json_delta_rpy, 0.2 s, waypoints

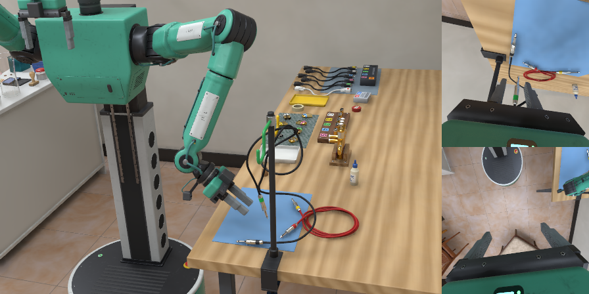R 491 99 581, 0 0 -100, 0 100 0, 110. L 454 594 114, 4 77 -64, -100 5 0, 40. Camera 1749 888 898, -88 -24 -41, -24 97 -6

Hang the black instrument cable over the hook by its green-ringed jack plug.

{"right": {"position": {"x": -0.2, "y": -0.2, "z": 0.0}, "rotation": {"roll": 0.1, "pitch": -0.1, "yaw": 0.0}}, "left": {"position": {"x": -1.6, "y": -40.0, "z": 8.9}, "rotation": {"roll": -0.2, "pitch": 0.0, "yaw": 0.1}}}
